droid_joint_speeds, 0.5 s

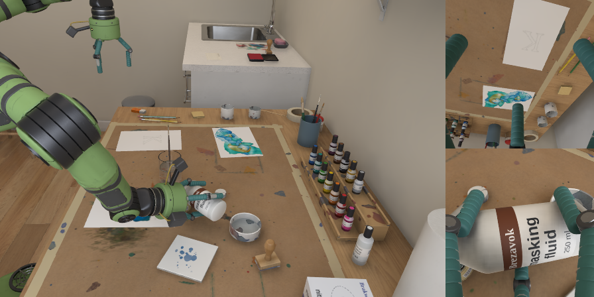R joints 35 96 -99 115 -57 -55 -69, 399 -502 73, 92 -23 -31, -1 -82 57, 74. L joints 107 9 -86 86 106 -98 79, 441 -30 293, 0 0 -100, 0 100 0, 102. Torso joints 690. Camera -114 -975 622, 66 56 -50, 67 -74 4

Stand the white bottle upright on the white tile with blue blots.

[0.01, 0.06, 0.02, -0.07, -0.19, 0.23, 0.59, 0.29, 0.00, 0.00, 0.00, 0.00, 0.00, 0.00, 0.00, 0.00, 0.000]
